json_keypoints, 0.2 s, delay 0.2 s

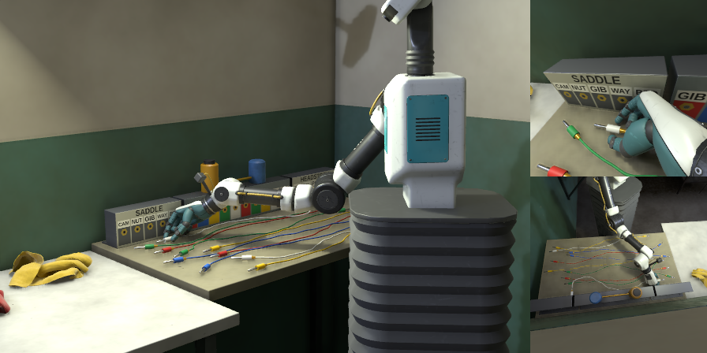R 680 -328 836, 47 51 -72, 71 -70 -3, 12, tips 15 28 124, 15 66 125, 6 43 74, -10 40 66, -21 39 60. Base. Camera 213 1755 1442, 9 -98 -20, -100 -9 -1
{"arm": {"points": [623.4, -389.2, 922.1, 668.7, -316.6, 836.5, 691.5, -338.8, 835.6], "thumb": [14.9, 27.7, 124.4], "index": [15.2, 66.0, 125.4], "middle": [5.8, 43.2, 74.4], "ring": [-9.9, 40.4, 66.4], "little": [-21.2, 39.0, 59.8]}, "base": [0.0, 0.0, 0.000]}

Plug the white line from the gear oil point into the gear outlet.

{"arm": {"points": [623.0, -388.9, 916.3, 672.2, -320.2, 830.4, 687.5, -335.3, 829.8], "thumb": [15.2, 35.8, 124.4], "index": [15.5, 57.4, 125.6], "middle": [5.7, 43.2, 74.5], "ring": [-9.9, 40.5, 66.4], "little": [-21.0, 38.9, 59.9]}}
